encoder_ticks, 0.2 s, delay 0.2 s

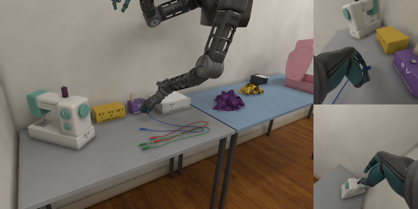R joints 66 0 -54 101 28 -91 41, 520 146 1457, 22 13 -97, 84 48 25, 10, tips 15 29 125, 15 65 125, 6 44 75, -10 41 66. L joints 13 8 -71 67 -31 -59 129, 401 -14 858, 21 -30 -93, -83 -56 0, 0, tips 17 -36 106, 19 -56 108, 7 -45 63, -11 -42 56. Torso joints 654. Base. Camera 457 1187 1443, -9 -91 -40, -100 10 1
2803,2050,1438,3194,2370,1010,2513,10,15,29,125,15,65,125,6,44,75,-10,41,66,2194,2141,1238,2809,1690,1371,3513,0,17,-36,106,19,-56,108,7,-45,63,-11,-42,56,654,0,0,2048

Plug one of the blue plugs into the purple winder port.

2803,2050,1438,3194,2370,1010,2513,10,15,29,125,15,65,125,6,44,75,-10,41,66,2205,2155,1211,2839,1707,1424,3439,0,19,-47,99,21,-44,100,7,-45,63,-11,-43,56,654,0,0,2048
